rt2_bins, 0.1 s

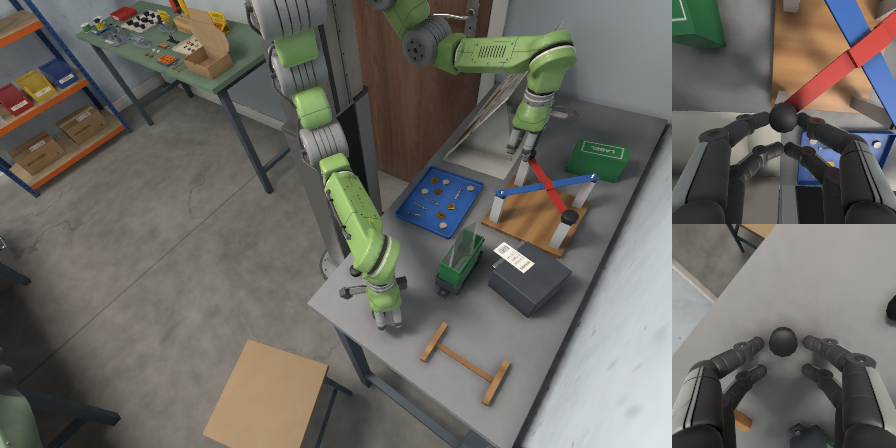R 353 -354 16, 0 0 -100, -76 65 0, 42, tips 19 -29 146, 18 29 147, -18 29 146, -18 -29 147. L 406 175 132, 0 0 -100, 8 -100 0, 26, tips 18 20 147, 18 -22 147, -18 -7 142, -18 8 142. Base. Camera 601 -597 817, -51 36 -78, 74 65 -18

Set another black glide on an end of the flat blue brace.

0 128 128 128 128 128 128 172 128 129 128 128 126 128 128 128 128 128 128 128 128 128 128 128 128 128 233 128 131 129 128 124 130 128 124 130 128 132 130 128 128 128
